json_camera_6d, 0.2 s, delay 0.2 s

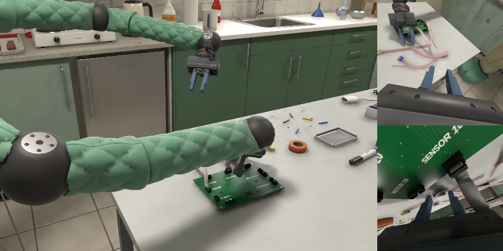R 142 87 1013, -12 32 94, -99 -15 -7, 40. L 30 -131 1169, -23 88 -41, -96 -13 25, 28. Camera 536, 1 -90 -43
{"right": {"position": [0.142, 0.087, 1.013], "rotation": [-0.121, 0.935, -0.334, -0.985, -0.154, -0.073], "gripper": 0.040}, "left": {"position": [0.030, -0.131, 1.169], "rotation": [-0.168, -0.456, -0.874, -0.958, -0.133, 0.253], "gripper": 0.028}}

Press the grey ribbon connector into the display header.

{"right": {"position": [0.143, 0.087, 1.014], "rotation": [-0.122, 0.935, -0.334, -0.985, -0.155, -0.074], "gripper": 0.000}, "left": {"position": [0.030, -0.132, 1.169], "rotation": [-0.168, -0.457, -0.874, -0.958, -0.134, 0.254], "gripper": 0.028}}
